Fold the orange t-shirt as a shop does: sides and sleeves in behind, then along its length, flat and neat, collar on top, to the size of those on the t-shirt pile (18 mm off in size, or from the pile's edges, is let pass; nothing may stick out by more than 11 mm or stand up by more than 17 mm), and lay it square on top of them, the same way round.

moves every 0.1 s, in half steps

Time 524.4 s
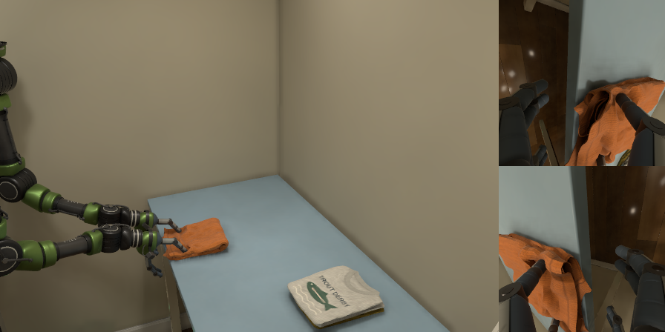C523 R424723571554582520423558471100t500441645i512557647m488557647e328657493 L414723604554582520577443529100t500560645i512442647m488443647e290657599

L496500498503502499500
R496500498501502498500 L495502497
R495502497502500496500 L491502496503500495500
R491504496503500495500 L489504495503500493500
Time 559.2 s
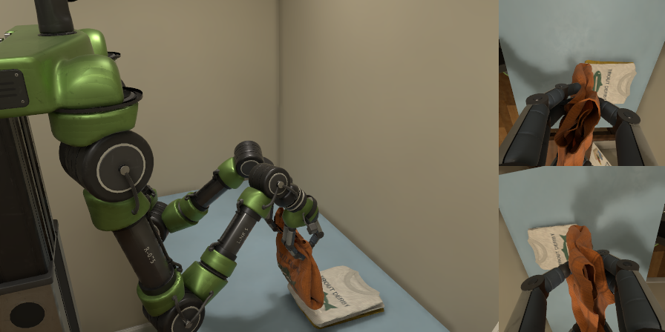C523 R528657483509600504406509466002t500490642i512510645m488510645e454655431 L517657515508600503594491533001t500509643i512491646m488491646e426654518

R467498480 L466500482 B514503500
R468498483 L468500483 B513503500
R470498484 L472498485 B512502500
R472500485 L474498486 B511502499
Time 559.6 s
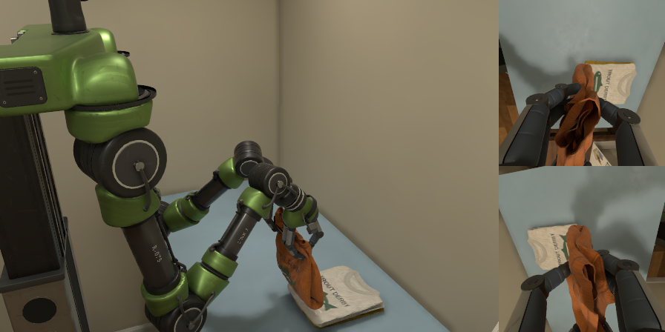C523 R528657483509600504406509466002t500490642i512510645m488510645e455656431 L517657516508600503594491533001t500509643i512491646m488491646e427655520

R474498486 L474498486 B510502500
R477498487 L476498485 B510502500
R478498490 L479498488 B509502500
R483500490 L483498490 B507502499
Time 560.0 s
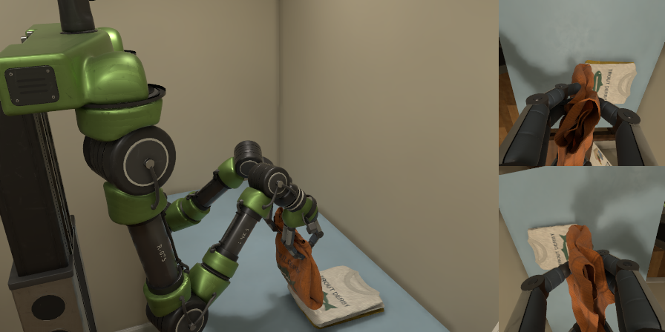C523 R528657483509600504406509466002t500490642i512510645m488510645e456656431 L517657515508600503594491533001t500509643i512491646m488491646e428655522

R485500491 L484500492 B506501499
R485498491 L484498492 B505501500
R487498494 L485498493 B504501500
R491498496 B503501500
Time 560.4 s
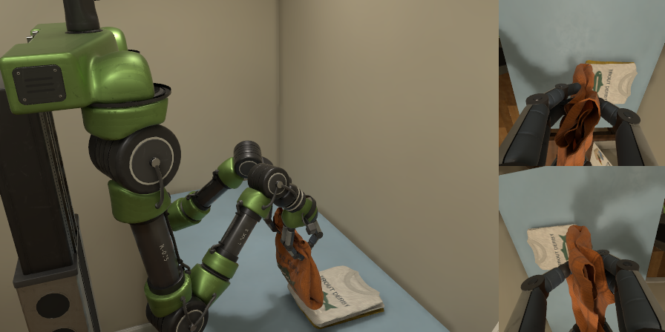C523 R528657483509600504406509466002t500490642i512510645m488510645e455657430 L516657515508600503594491533001t500509643i512491646m488491646e429656524

L495500497
R496498498 L496500498
hold
hold
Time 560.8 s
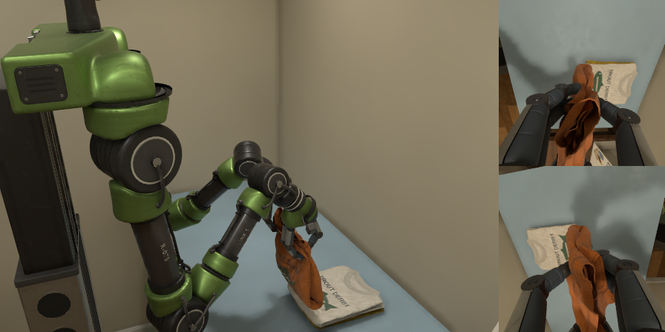C523 R528657483508600504406509466002t500490642i512510645m488510645e456657430 L516657515508600503594491533001t500509643i512491646m488491646e429656524

hold
hold
hold
hold
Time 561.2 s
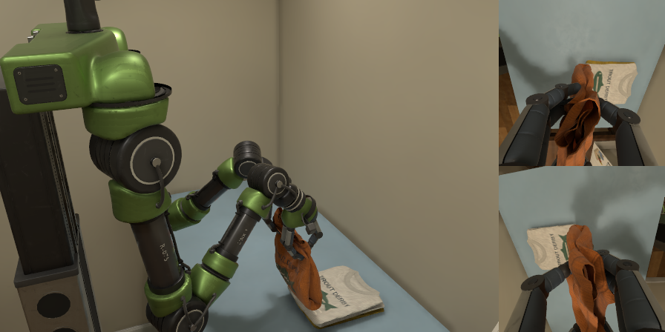C523 R528657483508600504406509466002t500490642i512510645m488510645e456657430 L516657515508600503594491533001t500509643i512491646m488491646e429656524

R498500499 L498500499
R500502500499500502500 L500500500499500502500
R502504501498500504500 L502504501498500504500
R505506503497500505500 L505506503497500505500
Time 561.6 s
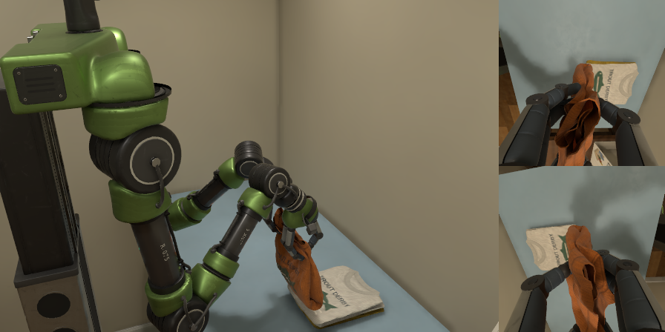C523 R528657483508600503406508466002t500490642i512510645m488510645e456657431 L516657515507600503594492533001t500509643i512491646m488491646e429656524

R511510505497500507500 L509510504497500507500
R513512506496500509500 L513512506496498509500
R516516508494500513500 L515516507495498511500
R518518508494500513500 L518518508496498514500
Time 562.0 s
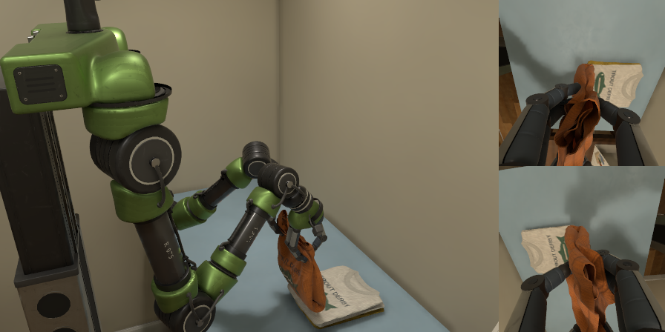C523 R531660484501600501406501466002t500490642i512510645m488510645e459656433 L519660516501600500594499534001t500509643i512490646m488491646e432655524

R521520507493498515500 L520518509496500514500
R521520507495498515500 L521520507494500513500
R523520508496500514500 L521518507494500513500
R522518510496500514500 L521520507494500513500
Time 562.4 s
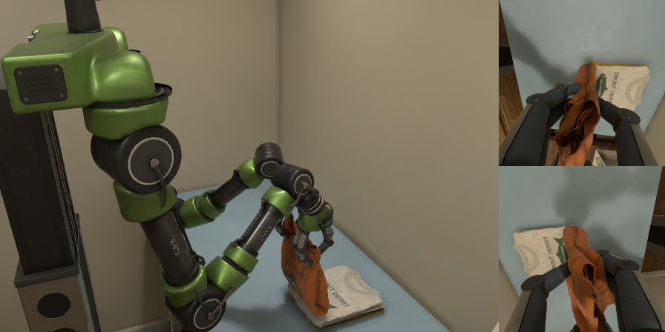C523 R534664485493600498406492466002t500491642i512510645m488510645e465655437 L523664518493600497594508534001t500509643i512490646m488491646e437654524

R522518510494500513500 L520518509496500514500
R523516508494500513500 L522518510496498514500
R523516508494500513500 L522516510496498514500
R523516508497500512500 L523516508494500513500
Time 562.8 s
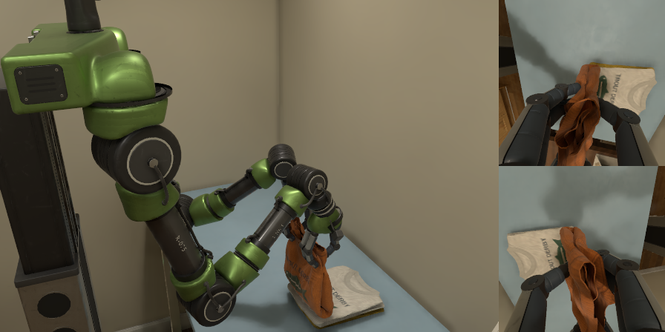C523 R538667487485599494407483466002t500491641i512510645m488510645e470653440 L526667519484599495593516534001t500508643i512490646m488491646e443652524

R521516507497500512500 L521516507495500511500
R521516507498500510500 L521516507496500509500
R520516509496498509500 L521516507497500507500
R522516510 L522516510497500507500
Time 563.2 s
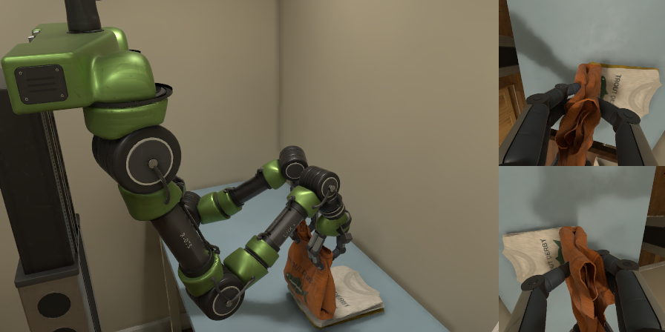C523 R542670488478597492409477466002t500491641i512510645m488510645e475651442 L530670520479597492591523534001t500508643i512490646m488491646e448650525

R522518510498500504500 L522518510
R523518508498500504500 L522518510498498504500
R523520508 L521520507
R521520507 L521520507499500502500
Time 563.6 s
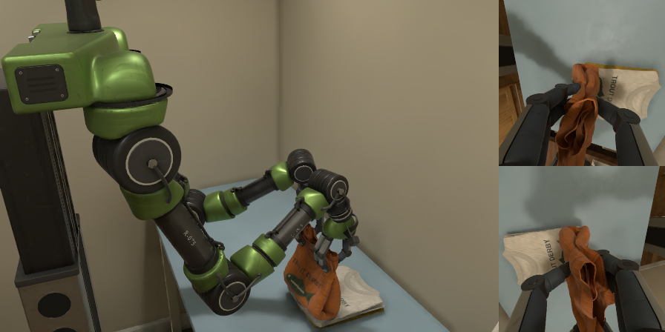C523 R546673490476597491409474466002t500491641i512510645m488510646e478650444 L534674522476597491591525534001t500508643i512490646m488491646e451649525

R520520509 L521520507
R522520510500500500500 L522520510
R523522508499500502500 L522522510499500502500
R523522508 L522522510
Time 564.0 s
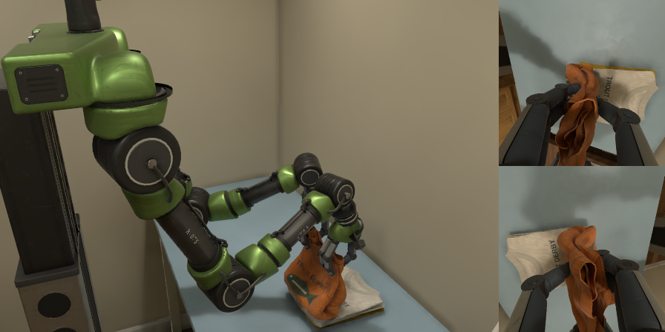C523 R550677491475596491410474466002t500491641i512510645m488510646e480649445 L538677523475596491590527533001t500508643i512490646m488491646e454647526

R523522508 L522522510
R522522510 L521522507
R520524509502500501500 L521524507
R520524509 L521524507500498500500
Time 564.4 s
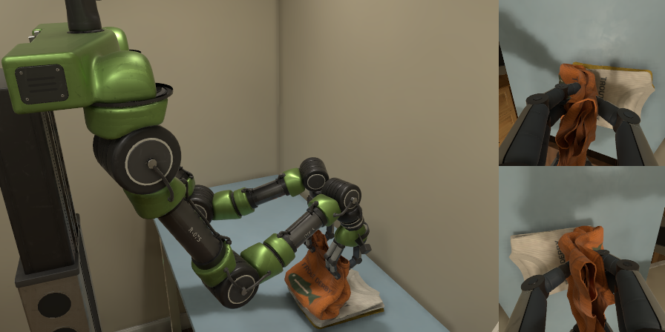C523 R554681493475596491410473466002t500491641i512510645m488510646e483648446 L542681525475596491590527533001t500508643i512490646m488491646e457646527

R521522507 L520522509
R521522507499500502500 L520522509499500502500
R521524507 L520524509
R520524509 L520524509
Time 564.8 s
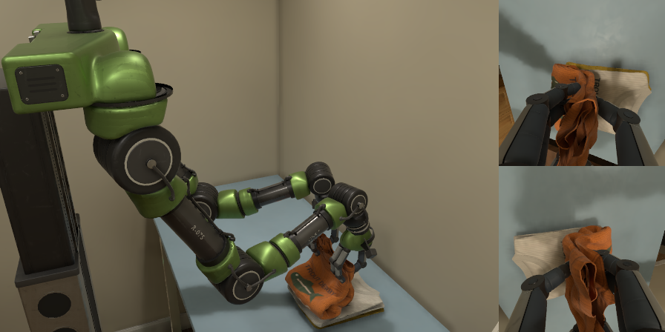C523 R558686494473596491410472466002t500491641i512510645m488510646e485646448 L546686526474596490590528534001t500508643i512490646m488491646e460644527

R522522510 L520522509
R520522509 L520522509500498500500
R521524507 L521524507
R521524507500498500500 L521524507
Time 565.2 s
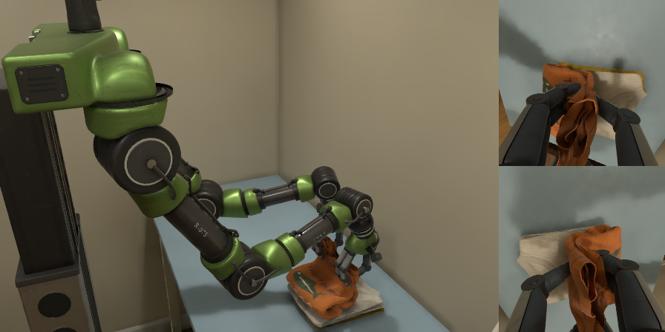C523 R562690496473596490410472466002t500491641i512510645m488510646e488644449 L550690528473596490590528534001t500508643i512490646m488491646e463643528

R521524507 L521524507500500500500
R519522507 L518524508
R516520508500500500500 L516520508
R515518507 L515518507500500500500
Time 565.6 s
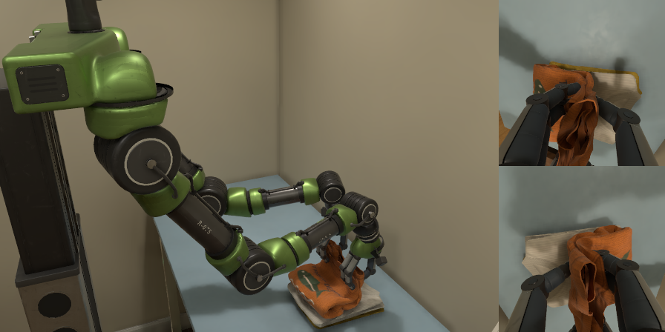C523 R566694497473596490411471466002t500491641i512510645m488510646e491642451 L554694529473596490589529534001t500508643i512490646m488491646e466640528

R511516505 L511514505
R507512503500500500500 L509512504
R505506503
R502504501 L502504501
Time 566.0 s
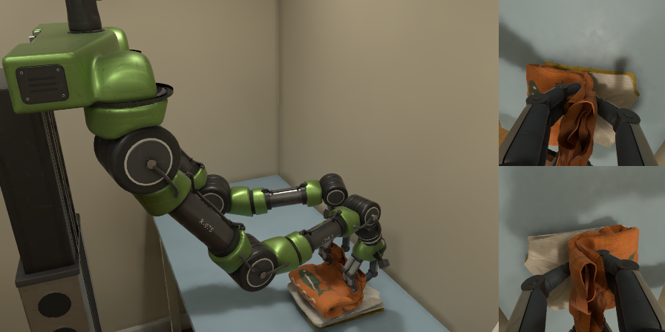C523 R567696498473596490411471466002t500491641i512510645m488510646e493641452 L555696530473596490589529534001t500508643i512490646m488491646e468639529

hold
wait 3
R498496499
R496494498 L496496500
R495490497 L494492499
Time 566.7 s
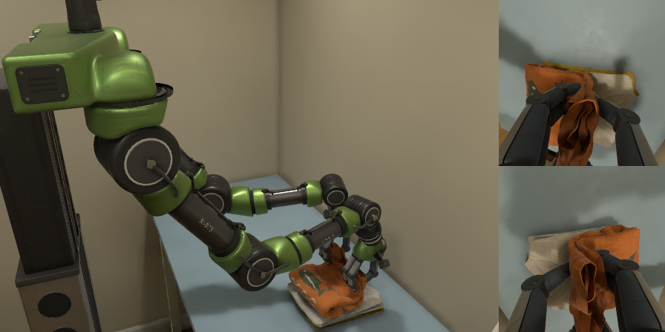C523 R568696498473596490411471466002t500491641i512510645m488510646e493641452 L555696530473596490589529534001t500508643i512490646m488491646e468639529

R493488497 L492486498
R488482497 L488480497
R486478496 L485476493
R483472494501500498500 L484472492503500499500
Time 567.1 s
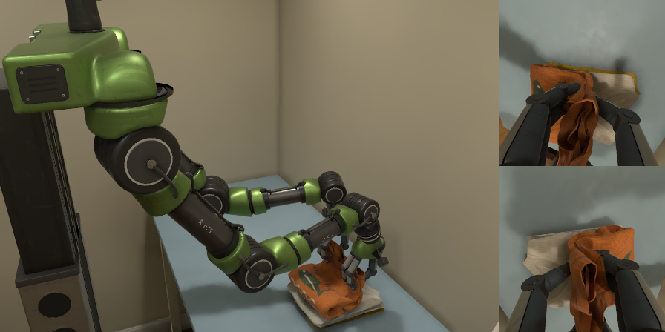C523 R566694497473596490411471466002t500491641i512510645m488510646e492642451 L554694529473596490589529534001t500508643i512490646m488491646e466640528

R482468492 L481468493
R480464491501500498500 L479466493501500498500
R478464490501500498500 L477466492501500498500
R477464492502500496500 L478464490502500496500
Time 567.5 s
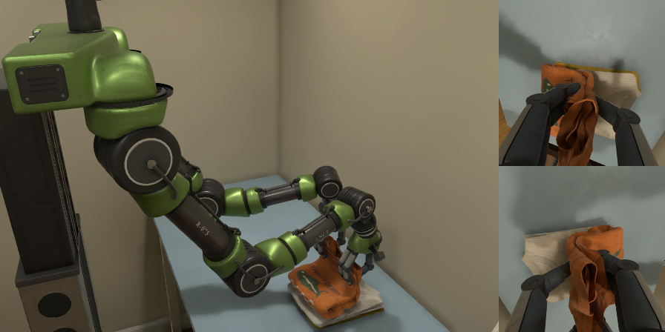C523 R563688496474596491410473465002t500491641i512510645m488510646e489644450 L551689528474596491590527534001t500508643i512490646m488491646e464642528

R476464491 L476464491
R476464491502502496500 L476464491502500496500
R476464491 L476464491
R476464491500500496500 L476464491502502496500
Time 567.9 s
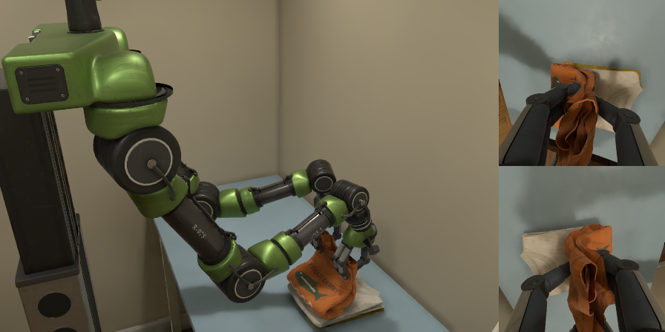C523 R560682495476597492409475466002t500491641i512510645m488510646e486646448 L547683527476597492590525535001t500508643i512490646m488491646e460644527

R474464490500500496500 L474464490502502496500
R474462490 L474462490502500496500
R474462490502500496500 L474462490502500496500
R472460489503500495500 L472460489502500496500
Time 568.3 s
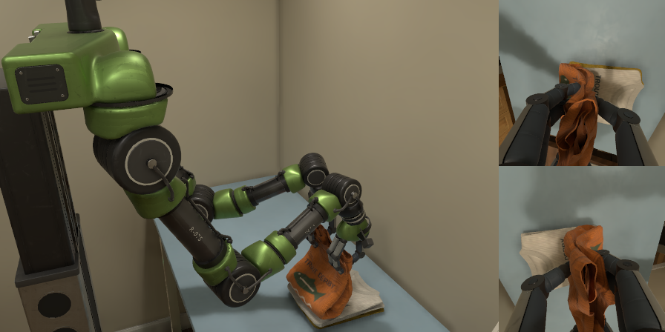C523 R556676493479597492409477466002t500491641i512510645m488510646e483647447 L543677525479597493591523535001t500508643i512490646m488491646e457646526

R472460489503500495500 L472460489503500495500
R470460488503500495500 L472460489503500495500
R470462488503500495500 L472462489503500495500
R470464488503500495500 L470464488503500495500
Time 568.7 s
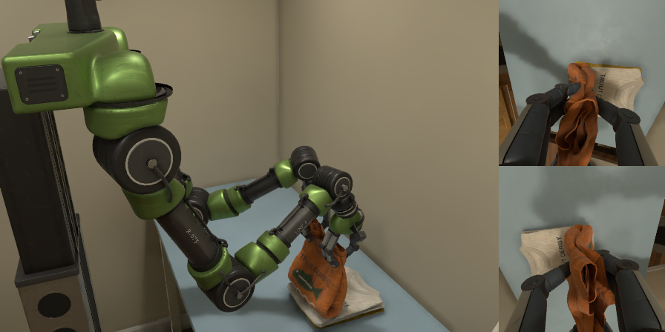C523 R551670491482598494408481465002t500491641i512510645m488510646e480649445 L539670524482598494592519535001t500508643i512490646m488491646e454647525

R470468488503500495500 L470468488503500495500
R468474488501500494500 L468474488503500495500
R468478488501500494500 L468478488501502494500
R468482488503500495500 L468482488501502494500
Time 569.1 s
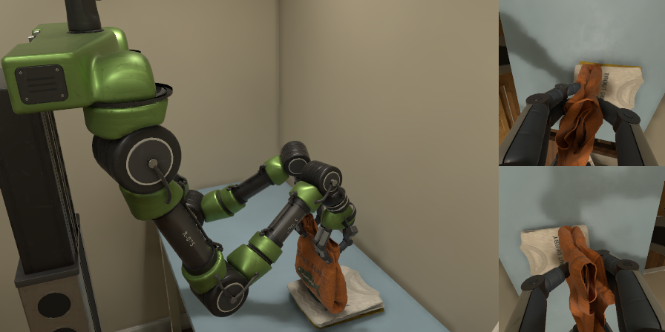C523 R546665489486599495407485465002t500491641i512510645m488510645e476651443 L534665522486599495593515535001t500508643i512490646m488491646e450649525

R466484489503502495500 L466486489503500495500
R466486489503502495500 L466488489503500495500
R464488488503500495500 L465488486503500495500
R465490486503500495500 L465490486503500495500
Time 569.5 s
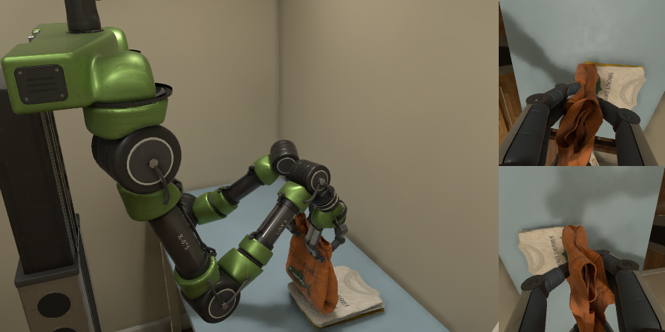C523 R541663488490599496407489466002t500491641i512510645m488510645e472653441 L529663520489599496593511535001t500508643i512490646m488491646e445651524

R463492485503500495500 L465490486503500495500
R463492485501500494500 L465492486503500495500
R465494486501500494500 L465492486503500495500
R466494487501500494500 L466496489503500495500
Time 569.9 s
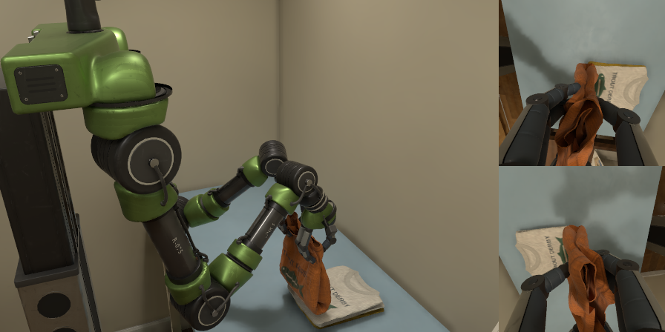C523 R535662485493600497406493465002t500491641i512510645m488510645e466654438 L523662518493600498593508535001t500508643i512490646m488491646e440653524

R470496488503500495500 L469496490503500495500
R474496490 L474498490
R479498493 L479496493502502496500
R485498495501500498500 L485498495
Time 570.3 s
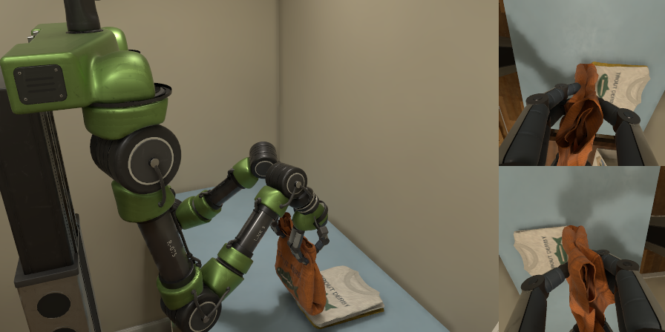C523 R531661484496600499406495465002t500491642i512510645m488510645e462656435 L519662516495600499594505535001t500508643i512490646m488491646e435654524

R488500497 L489498495
hold
L496500498
hold
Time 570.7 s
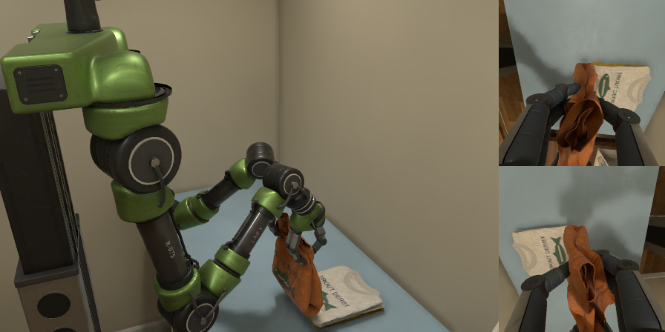C523 R529661483496600499406496465002t500491642i512510645m488510645e461656434 L518662516496600499594504534001t500508643i512490646m488491646e434655524

hold
hold
hold
hold
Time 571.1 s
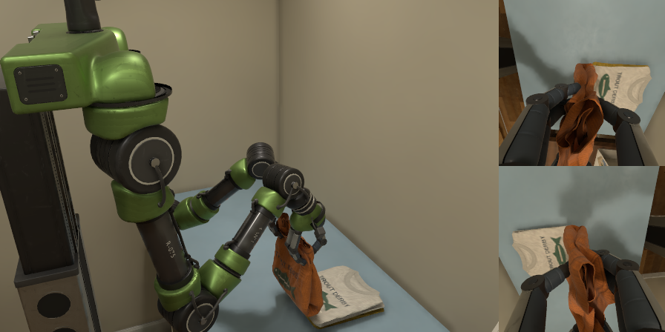C523 R530661483496600499406496465002t500491642i512510645m488510645e461656434 L518662516496600499594504534001t500508643i512490646m488491646e434655524

hold
hold
R496500498 L496500498
R495504497499500502500 L495504497497498501500
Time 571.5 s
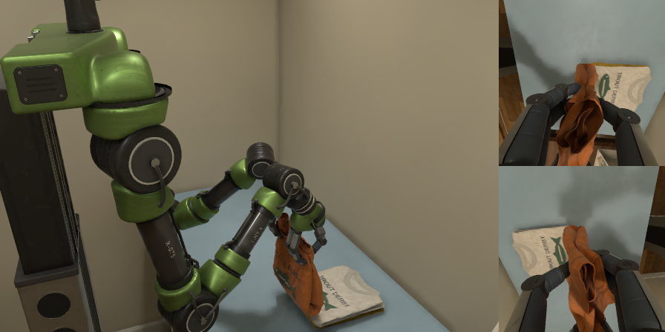C523 R529661483496600499406496465002t500491642i512510645m488510645e461656434 L518662516496600499594504534001t500508643i512490646m488491646e434655524

R492506498 L492506498
R492510498497502505500 L492510498496500505500
R494512499497502505500 L492512498497500507500
R495514497497500507500 L495514497497500507500
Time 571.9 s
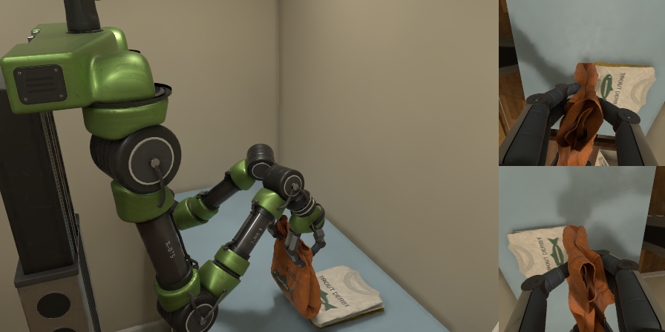C523 R528663483494600498406493466002t500491642i512510645m488510645e461656434 L517664515494600497594507534001t500508643i512490646m488491646e433655524

R496516498497500507500 L496516498497500507500
R496518498498500508500 L496516498497500507500
R497516501498500508500 L497516501496500509500
R502516501498500510500 L499516502496500509500
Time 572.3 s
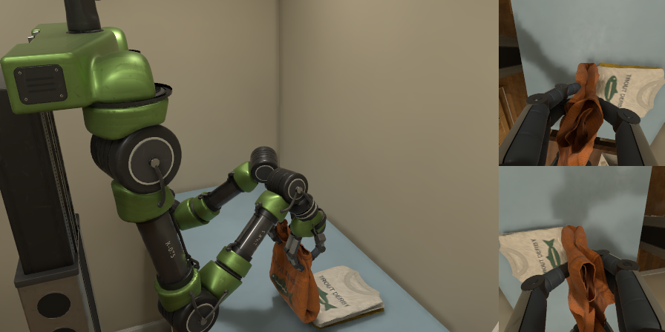C523 R528666483489599496407488466002t500491642i512510645m488510645e461656434 L516666515489599496593512534001t500508643i512490646m488491646e434655524

R505514503496500509500 L505516503496500509500
R509514504496500509500 L509516504497500507500
R513516506497500507500 L515514505497500507500
R517514506497500507500 L519514507497500507500
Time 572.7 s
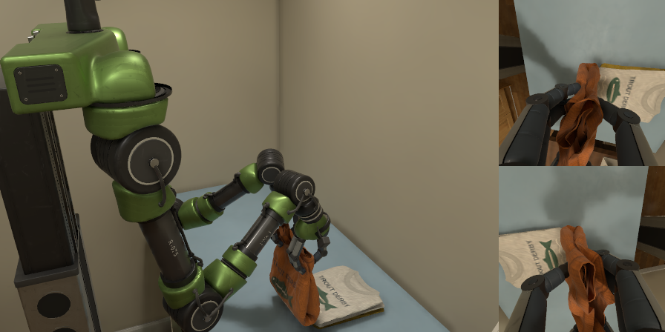C523 R530669484483598494407482466002t500491641i512510645m488510645e464655436 L518669516484598493592518534001t500508643i512490646m488491646e436654524

R521514507497500507500 L521514507497500507500
R521514507 L520514509497500505500
R521514507497500505500 L520514509497500505500
R520512509 L518512508
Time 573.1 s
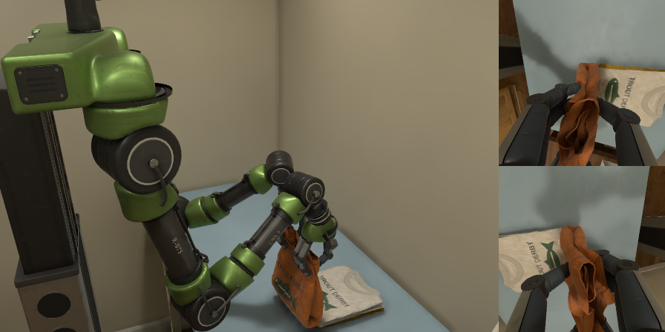C523 R533672485480598492408478467002t500491641i512510645m488510646e467654438 L521672517480598492592522533001t500508643i512490646m488491646e440653525

R520512509500500504500 L520512509498500504500
R520512509 L521512507
R523512508499500502500 L521512507500500504500
R523514508498500504500 L523512508
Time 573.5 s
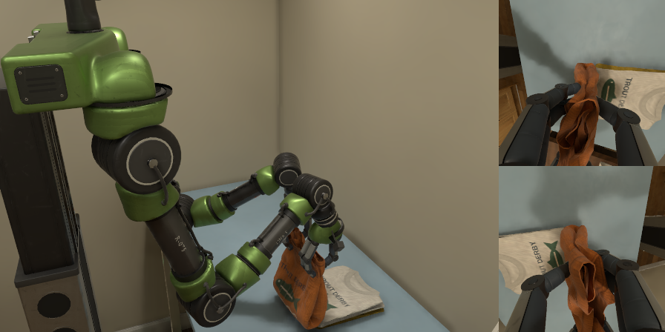C523 R537674486477597492409476467002t500491641i512510645m488510646e470653440 L525674519477597491591524533001t500508643i512490646m488491646e443652525

R523512508 L523512508
R523512508 L522512510499498502500
R523512508499500502500 L522512510
R523512508 L522512510499498502500
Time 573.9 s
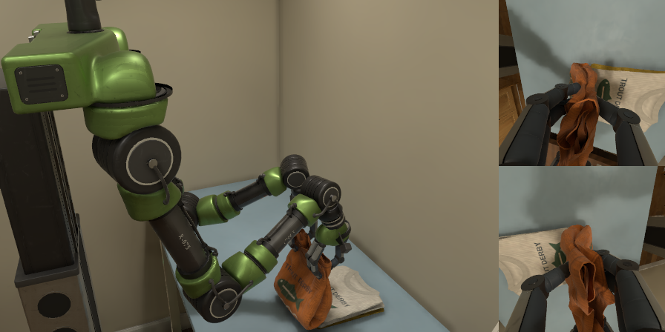C523 R541676488475597491409474467002t500491641i512510645m488510646e474652441 L529677520476597491590526534001t500508643i512490646m488491646e447651525

R524514509 L523514508499500502500
R523516508499500502500 L523516508
R523516508 L523516508
R522516510 L520516509500500500500
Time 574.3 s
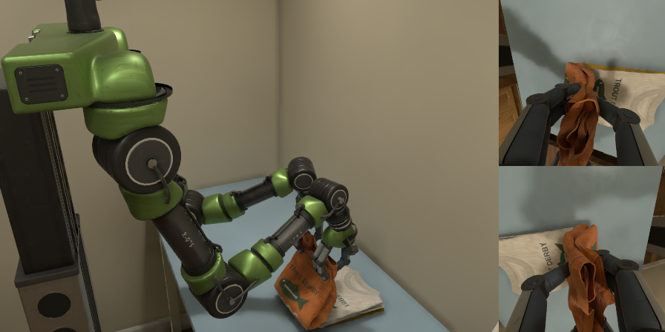C523 R546679489474596491410473467002t500491641i512510645m488510646e477651443 L534679522475596490590527534001t500508643i512490646m488491646e450649526

R520518509 L520518509
R520520509500498500500 L520520509499500502500
R521520507 L521520507
R521520507 L521522507
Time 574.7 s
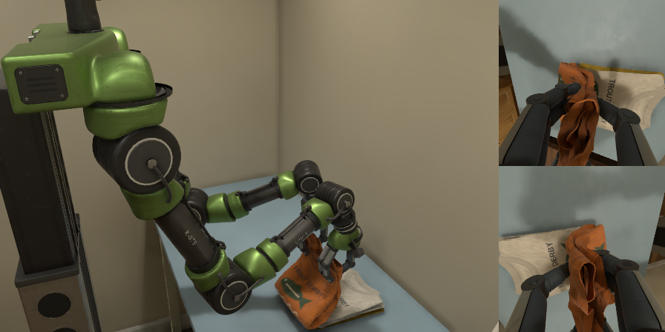C523 R550683491474596490410472466002t500491641i512510645m488510646e479649444 L537683523474596490590528534001t500508643i512490646m488491646e453648526

R521522507499500502500 L521522507
R520522509 L520522509
R522522510 L520520509
R520520509 L520522509500498500500
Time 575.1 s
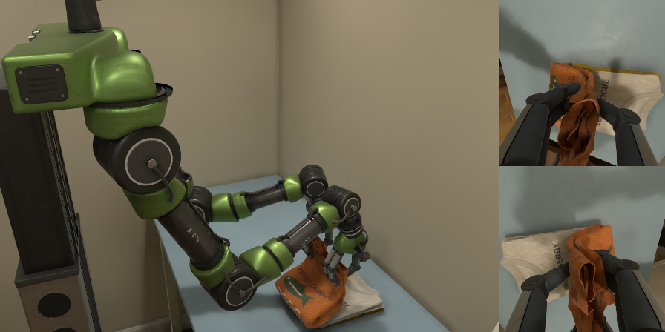C523 R554687492473596490410471467002t500491641i512510645m488510646e482648446 L541687525473596490590528534001t500508643i512490646m488491646e455647527

R521520507 L518522508
R521520507 L521522507
R521522507 L521520507
R520522509 L521520507
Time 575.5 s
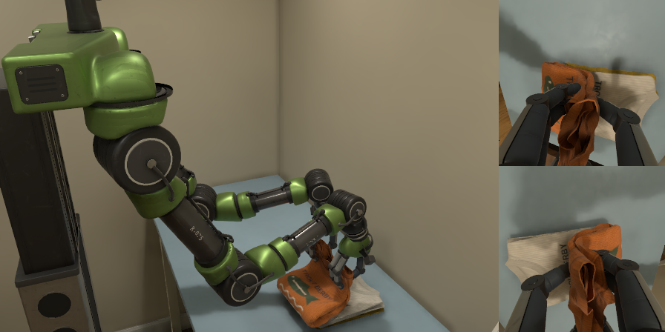C523 R557690494473596490410471467002t500491641i512510645m488510646e485646447 L545691526473596490589529534001t500508643i512490646m488491646e458645527

R518522508 L518522508
R520520509 L518522508
R519522507 L518522508
R521522507 L518522508
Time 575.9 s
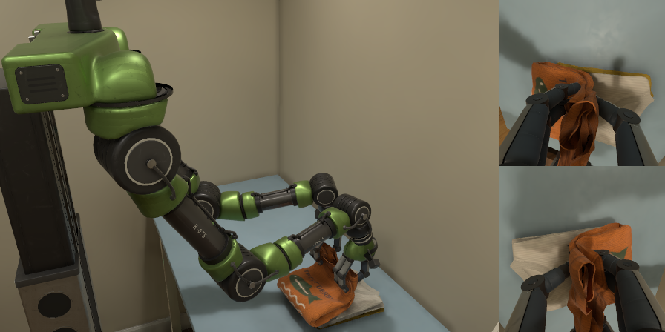C523 R561694495473596490410471467002t500491641i512510645m488510646e487645449 L548694527473596490589529534001t500508643i512490646m488491646e461643528

R519520507 L521520507
R521518507 L521518507
R519516507 L519516507
R519514507 L516514508
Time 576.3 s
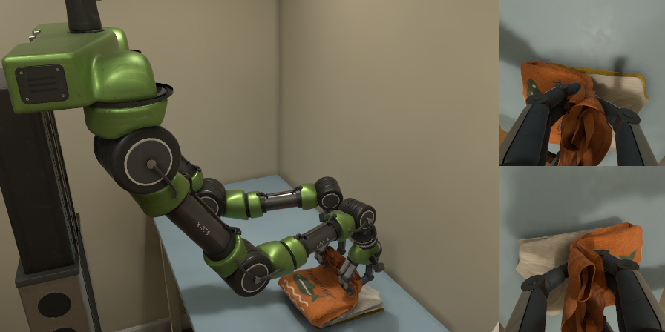C523 R565698496473596490410471467002t500491641i512510645m488510646e490643450 L552699529473596490589529534001t500508643i512490646m488491646e465641528

R518512508503498499500 L516512508
R516512508 L516512508
R516510508 L516512508
R517508506500500500500 L516508508
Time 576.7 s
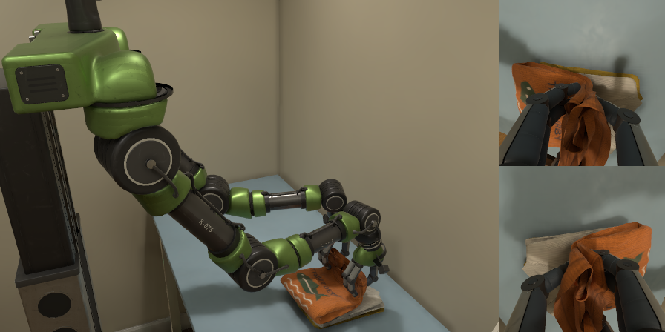C523 R568700498473596491411472466002t500491641i512510645m488510646e493641452 L556701530473596490589529534001t500508643i512490646m488491646e468639529

R515508505 L515508507
R511506505 L511504505
R509504504 L509502504
L505502503
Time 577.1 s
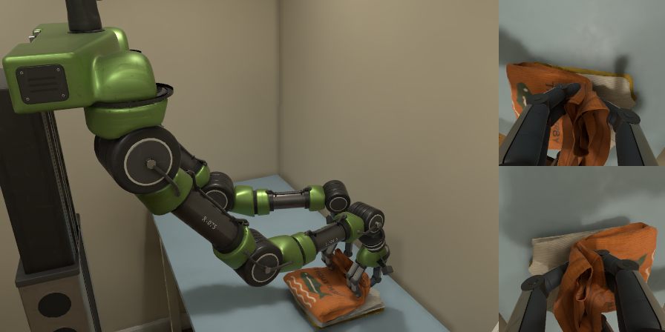C523 R571702499473596490411471466002t500491641i512510645m488510646e496639453 L558702531473596490589529534001t500508643i512490646m488491646e471637529

R504500502
L500500500
hold
hold
hold
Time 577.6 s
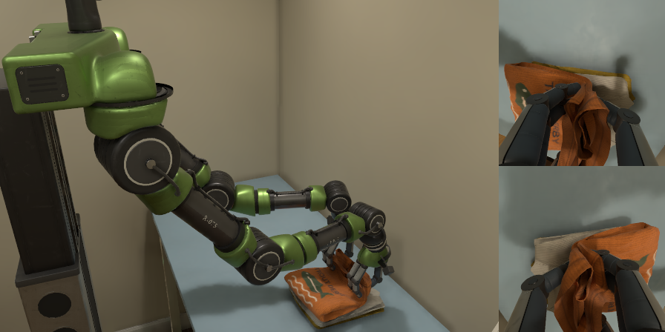C523 R571702499473596490411471466002t500491641i512510645m488510646e497638453 L559703531473596490589529534001t500508643i512490646m488491646e471636529

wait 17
R498500499 L500500500
R500502500 L502502501
R502504501 L503504503
R504506502 L503506503501500503500
R505508503 L505508504
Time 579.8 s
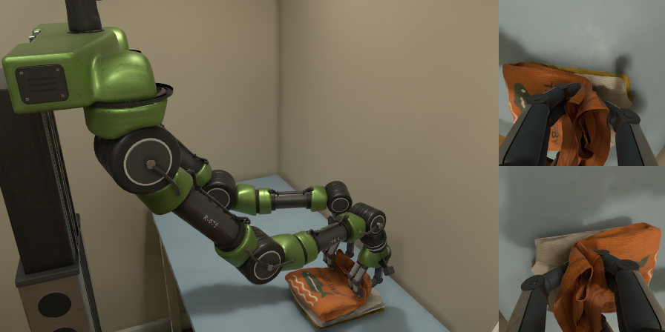C523 R572703499473596490411471466002t500491641i512510645m488510646e497638454 L559703531473596490589529534001t500508643i512490646m488491646e472635529

R505508503 L505506503
R504506502 L504506502
R502504501 L504504502m500519490
Rt500514494i500487494m500487494 Lt500484492i500514493m500514493
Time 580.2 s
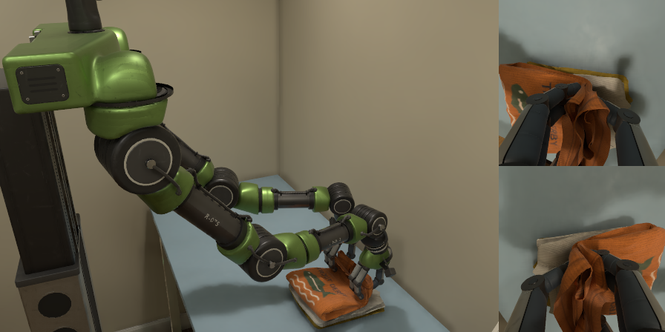C523 R573704499473596490411471466002t500491641i512510645m488510646e498637454 L560705532472595490589530534001t500508643i512490646m488491646e474634529

R499500502501498498500t500501501i500498499m500498499 L502500501502498496500t500498499i500503498m500502498
R502500501500498496500t500493504i500505501m500505501 L502500501503498495500t500507502i500495500m500495500
R502500501501500494500t500490503i500509501m500508501 L502500501503500495500t500509503i500494501m500493501
R502498501502500492500t500490503i500509501m500509501 L504498502503500493500t500511503i500491501m500491501
